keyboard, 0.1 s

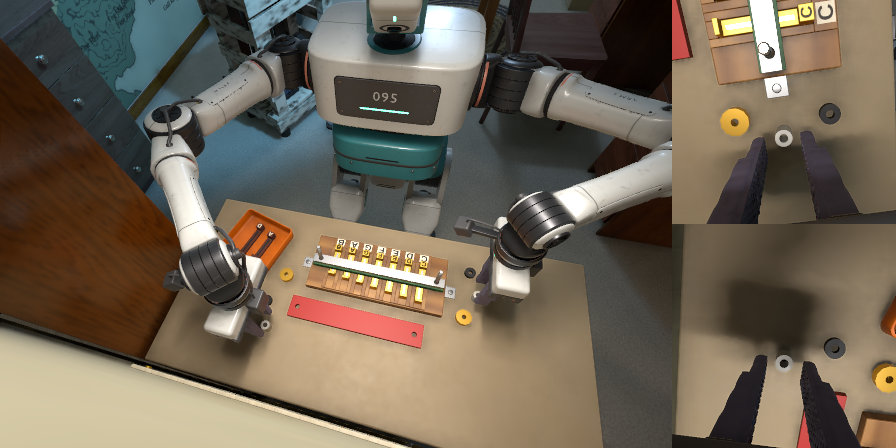R -198 663 187, 0 100 0, 25 0 97, 33. L 242 662 239, 0 100 0, 26 0 97, 33. Base. Camera 715, -6 85 52, 100 7 0

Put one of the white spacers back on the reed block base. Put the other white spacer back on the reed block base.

R> d1 f3 L> f3
